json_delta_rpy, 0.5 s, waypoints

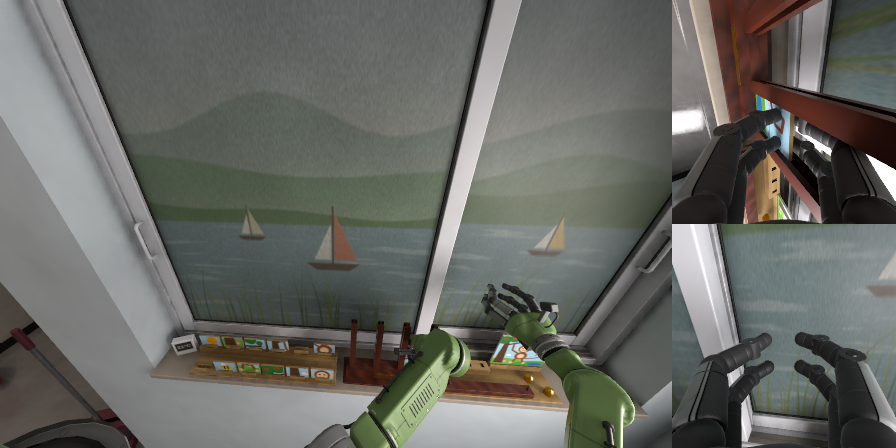R 701 -276 1263, 94 33 0, 33 -94 0, 25, tips 19 -21 146, 18 20 146, -18 20 146, -18 -20 147. L 628 -92 1026, 53 11 -84, 82 17 54, 5, tips 18 11 147, 18 -10 146, -18 -10 146, -18 10 148. Base. Camera 121 23 1718, 86 25 -45, 28 -96 0

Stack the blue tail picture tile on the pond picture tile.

{"right": {"position": {"x": 0.3, "y": 0.2, "z": -0.1}, "rotation": {"roll": -0.1, "pitch": -0.1, "yaw": 0.0}, "grip": 0.19, "thumb": {"thumb_x": 0.0, "thumb_y": -0.1, "thumb_z": 0.0}, "index": {"index_x": 0.0, "index_y": 0.1, "index_z": 0.0}, "middle": {"middle_x": 0.0, "middle_y": 0.1, "middle_z": -0.1}, "ring": {"ring_x": 0.0, "ring_y": -0.1, "ring_z": 0.0}}, "left": {"position": {"x": 0.2, "y": 0.0, "z": 7.5}, "rotation": {"roll": 0.1, "pitch": -0.3, "yaw": 0.1}, "grip": 0.06, "thumb": {"thumb_x": 0.0, "thumb_y": 1.0, "thumb_z": 0.0}, "index": {"index_x": 0.0, "index_y": -1.7, "index_z": 0.2}, "middle": {"middle_x": 0.0, "middle_y": -1.7, "middle_z": 0.2}, "ring": {"ring_x": 0.0, "ring_y": 1.8, "ring_z": 0.3}}}
